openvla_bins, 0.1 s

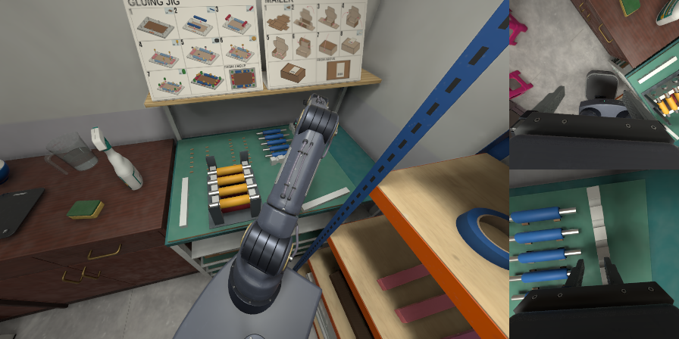R 245 -186 909, -6 38 92, 98 -15 12, 37. L -490 120 223, 0 66 75, 53 -64 56, 110. Base. Head -58 49. Camera 639, 0 -66 -75

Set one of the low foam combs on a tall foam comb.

132 128 134 129 124 125 86 128 128 128 128 128 128 255 128 128 128 128 128
